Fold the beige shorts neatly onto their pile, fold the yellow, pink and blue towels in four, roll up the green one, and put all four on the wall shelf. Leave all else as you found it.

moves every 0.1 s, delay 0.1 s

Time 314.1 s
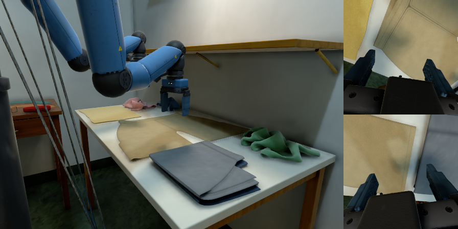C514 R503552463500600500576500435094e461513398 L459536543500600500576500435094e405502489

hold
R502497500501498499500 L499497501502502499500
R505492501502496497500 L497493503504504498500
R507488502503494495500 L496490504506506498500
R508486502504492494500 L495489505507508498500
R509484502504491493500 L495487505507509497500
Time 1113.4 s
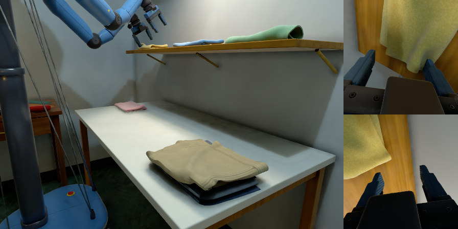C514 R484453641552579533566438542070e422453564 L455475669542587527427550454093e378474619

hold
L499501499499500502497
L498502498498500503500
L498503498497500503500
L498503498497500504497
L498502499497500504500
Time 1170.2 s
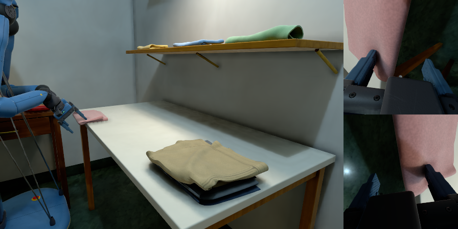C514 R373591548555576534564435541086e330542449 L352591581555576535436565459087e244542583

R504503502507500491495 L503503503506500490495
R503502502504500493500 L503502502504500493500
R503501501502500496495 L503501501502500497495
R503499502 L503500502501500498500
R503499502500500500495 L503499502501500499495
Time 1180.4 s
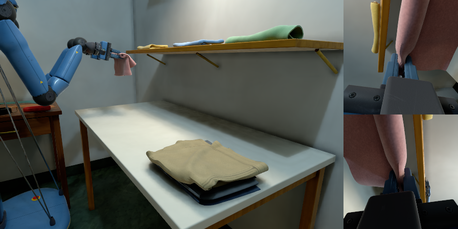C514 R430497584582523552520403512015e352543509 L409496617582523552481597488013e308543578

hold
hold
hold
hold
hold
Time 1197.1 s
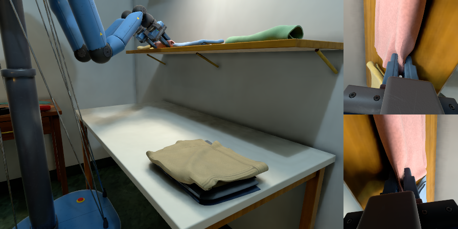C514 R499483578565564541554423534015e423494501 L478483610565564541446577466013e377494574

R500500500499500501500
hold
hold
R499500499498500504500 L499500500498500503500
R499499499496500507508 L499499499497500506510
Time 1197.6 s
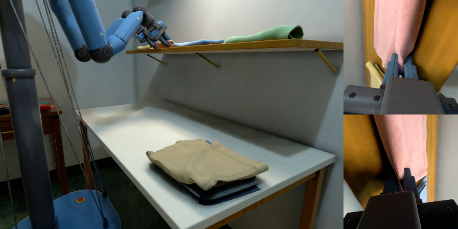C514 R499483578565564541554423535015e424494502 L478483610565565540445576465013e377494574

R499499499495500508500 L499499499496500507500
R499500499495500507510 L499500499495500507507
R498500499496500507505 L498500500495500507500
R498500499496500507512 L497499499496499507511
R498499499495500507500 L498498499496499507500
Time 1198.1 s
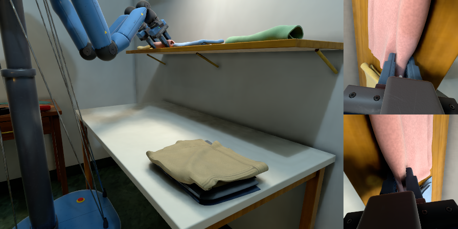C514 R498483577556575536563433540025e428491507 L477483610556575535437566460023e384491576

R498498499495500507508 L498498498496500506513
R498498499497500505500 L498498499497500504500
R498498499498500503507 L498499499498500503507
R497499498499500502500 L497499498499500503500
R496498497499500502506 L496498497499500502506
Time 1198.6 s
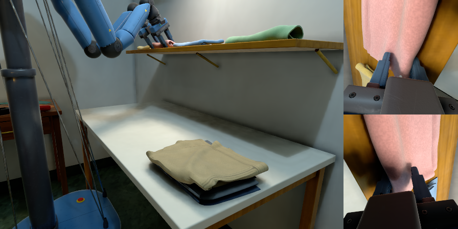C514 R497483577548582531569443544040e433488512 L476483609549582531431558456040e390488578

R496498497499500502500 L495498497498500502500
R495498497499500502508 L495498497498500502507
R494498496 L495498496
R494497496499500500507 L494497495500500501508
R491497494500500500500 L491497494501500500500
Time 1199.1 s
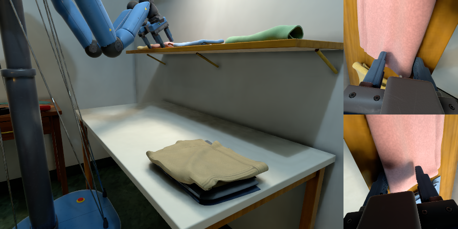C514 R494482575545584529571446545054e433488512 L474482608546584529429554455053e391488578

R489496493501500499508 L489496493501500498508
R488495492501500498500 L487495492501500498500
R488494492501500498506 L488494492501500498506
R491493495501500498500 L491494495501500499500
R495494497501500498500 L495493498501500499500
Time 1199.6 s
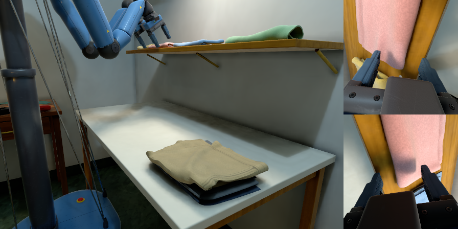C514 R489479571547583530570444544075e430490510 L468479604548582530430557456075e387490576

R499493498501500498500 L499492500502500498500
R502490499502500498500 L500491501502500497500
R503488499502500497500 L500489502502500497500
R503487497502500497504 L499486504502500497503
R503485497502500497500 L498484505501500497500
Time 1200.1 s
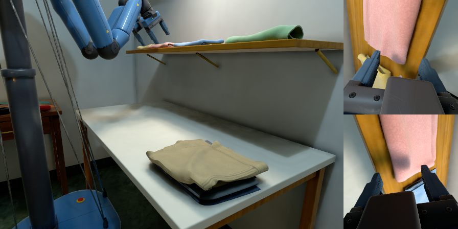C514 R488475570551580532567440543075e429490510 L467475604551579533433561458075e387490576

R504484497502500497505 L498484505501500497505
R505483497 L499483506502500498500
R505483497501500498500 L500483506502500498500
R503489498501500498500 L500490504
L500497501
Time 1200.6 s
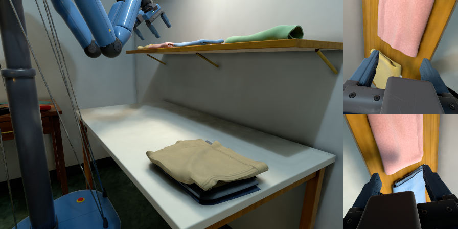C514 R491466568555576535564435541080e432488512 L466466607555576535436565460080e391488578

hold
hold
R500500500
hold
hold
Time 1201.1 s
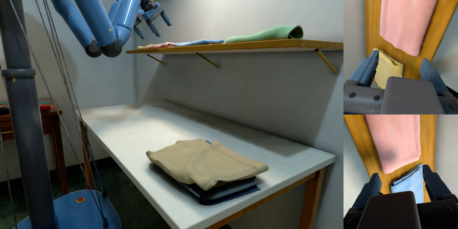C514 R491465568555576535564434540080e432488513 L466465607555576535436565460080e391488578

hold
hold
B498495500
B494485500
B490475500
B487468500
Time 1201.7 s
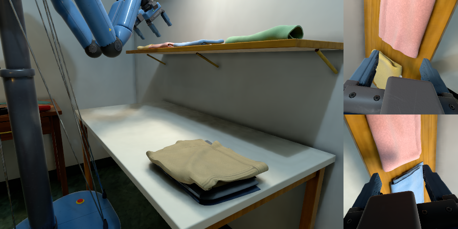C514 R491465566555576535564435541080e433488510 L466466605555576535436565459080e392488575

B484462500
B483458500
B483459500
B485462500
B487468500
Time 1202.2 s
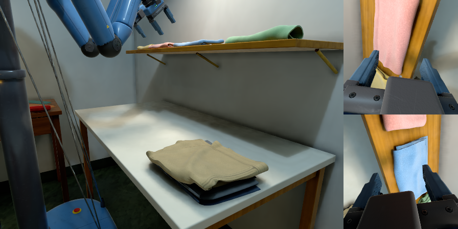C514 R496465540555575535564434540080e437488488 L471465579555576535436566460080e396488553

B491476500
L499501504 B494486499
hold
hold
hold
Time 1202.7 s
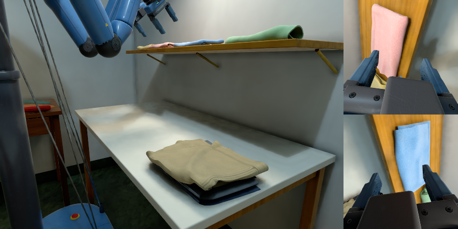C514 R498465530555575535564434540080e439488476 L473465570555576535436566460080e398488541

hold
hold
hold
hold
hold
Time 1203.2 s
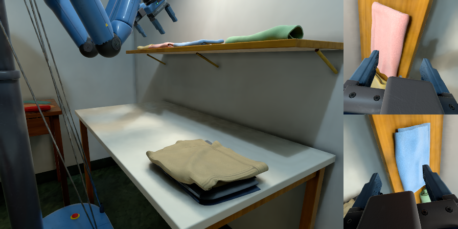C514 R498465532555576535564435540080e439488476 L473465571555576535436565460080e398488541

hold
hold
L501499505498498499497
L503499509496495498500
L504499511495494498500
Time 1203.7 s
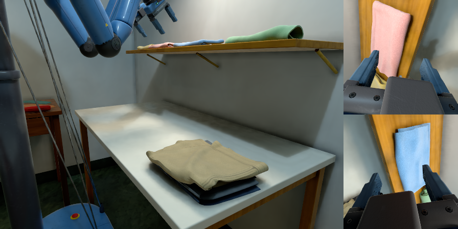C514 R497465532555576535564435540080e439488476 L473465572555576535438565457080e398488542

L505499511494493498495
L504499513493492498500
L504499514493492498500
L504498516493492497500
L505499516493492497495
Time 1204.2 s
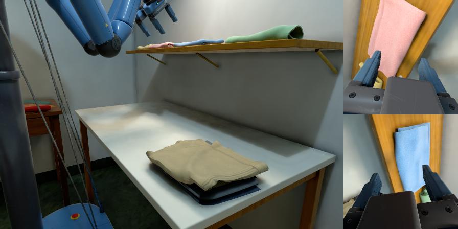C514 R498465532555576535564434540080e439488476 L476465579553578533447561441073e401485546

L505499517492490497500
L506499516491490497496
L506499517491490497500
L506499518491490496496
L505500519491489496500
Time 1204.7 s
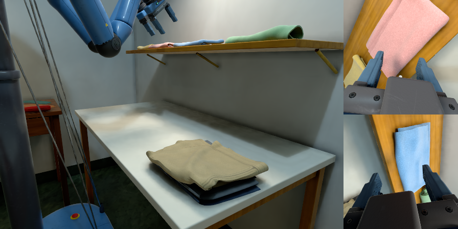C514 R498465531555576535564434540080e439488476 L479464589552580530463552423060e404482552

L505500519491489496497
L505500518491489497500
L505499519490488497496
L505499519490488498500
L505501518489488499497
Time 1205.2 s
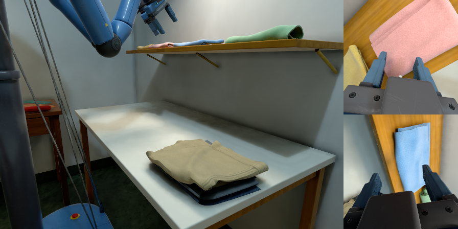C514 R498465532555576535564434540080e439488476 L482464599551582526485538409053e407478559

L504502518489487501500
L503503518489487503497
L502504517488487503500
L503505517488487503497
L503506516489488503500
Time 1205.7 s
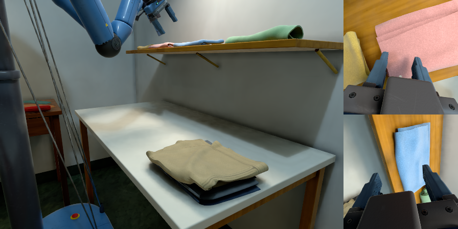C514 R498465532555576535564434540080e439488476 L484466609542589519507517402044e411471567

L502507515490488503500
L502508514490488503500
L502508514490488503495
L502507513490489503500
L502507512491490502500
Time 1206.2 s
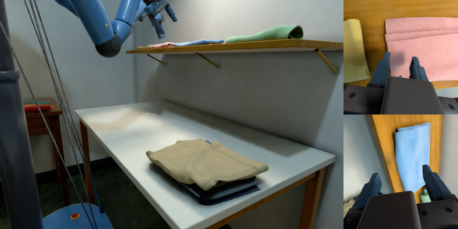C514 R498465532555576535564434540080e439488476 L486471617533594509529499404039e414464574

L502507512491490502500
L502507511492491502496
L502507510493492502500
L501506509493492502500
L501505508493492502500
